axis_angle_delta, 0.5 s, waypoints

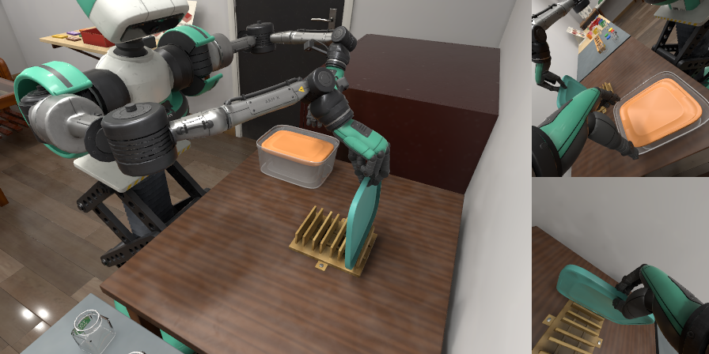R 644 43 1017, 12 0 -99, 99 0 12, 0, tips 15 38 124, 23 52 125, 6 51 123, -10 41 58, -21 40 53. L 420 330 996, 0 0 -100, 2 100 0, 96, tips 15 10 124, 21 -104 125, 4 -104 125, -12 -105 122, -28 -101 104. Base. Camera 740 -557 1427, -40 71 -58, 87 49 0

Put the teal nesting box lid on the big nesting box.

right position: -1.0 0.0 3.8; rotation: -0.01 1.00 0.00 4.9; thumb: 0.2 1.9 -0.8; index: -0.2 -0.7 -0.3; middle: 0.0 -0.6 -0.3; ring: -0.1 0.3 -0.3; little: 0.0 0.1 -0.2
left position: 0.0 0.0 0.0; rotation: 0.02 -0.21 -0.98 0.2; thumb: 0.0 0.0 0.0; index: 0.0 0.1 0.0; middle: 0.0 0.0 0.0; little: 0.0 -0.2 -0.1
base: 0.0 0.0 0.0
